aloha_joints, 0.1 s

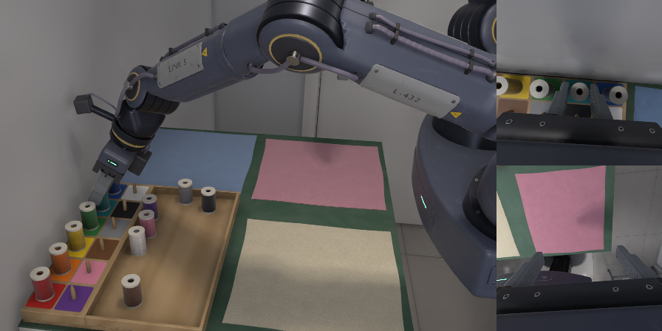R joints -18 3 -7 126 -23 58 25, 315 -203 221, 0 0 -100, 0 -100 0, 110. L joints -6 71 13 59 -64 37 50, 720 62 58, 50 0 -87, 0 -100 0, 30. Torso joints 542. Base. Camera 365 810 570, 11 -86 -50, -99 -13 1
[-0.105, 1.243, 0.224, 1.028, -1.109, 0.654, 0.874, 0.28, -0.317, 0.044, -0.119, 2.204, -0.404, 1.005, 0.436, 1.00, 0.542, 0.000, 0.000, 0.000]

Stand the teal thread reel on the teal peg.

[-0.105, 1.245, 0.224, 1.026, -1.109, 0.655, 0.873, 0.33, -0.317, 0.044, -0.119, 2.203, -0.404, 1.005, 0.436, 1.00, 0.542, 0.000, 0.000, 0.000]
